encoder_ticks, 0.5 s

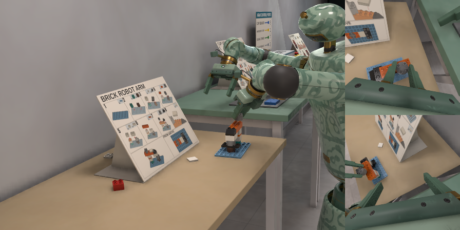R joints 121 70 -81 125 -106 82 -11, 534 -225 942, 41 40 -82, 70 -71 0, 109. L joints 121 25 -92 128 -132 72 38, 477 -45 887, 37 -51 -78, -81 -59 1, 31. Torso joints 134. Base. Camera 708 1354 1230, 1 -97 -23, -100 0 -5
3419,2846,1129,3466,837,2982,1923,109,3427,2338,996,3500,543,2865,2477,31,134,0,0,2048

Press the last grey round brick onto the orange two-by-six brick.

3419,2846,1129,3466,837,2982,1923,109,3427,2319,990,3485,531,2874,2486,21,134,0,0,2048
